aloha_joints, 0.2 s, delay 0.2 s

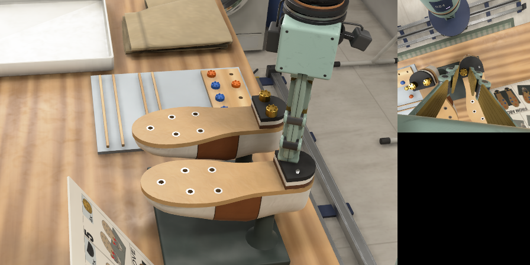R joints -4 4 131 0 44 -152, 484 32 1076, 0 0 -100, 41 91 0, 29. Torso joints 45. Base. Camera 818 810 1737, -17 -77 -62, -98 18 5
[-0.068, 0.072, 2.292, 0.006, 0.775, -2.654, 0.16, 0.045, 0.000, 0.000, 0.000]

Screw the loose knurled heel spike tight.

[-0.068, 0.072, 2.292, 0.006, 0.775, -2.656, 0.06, 0.045, 0.000, 0.000, 0.000]
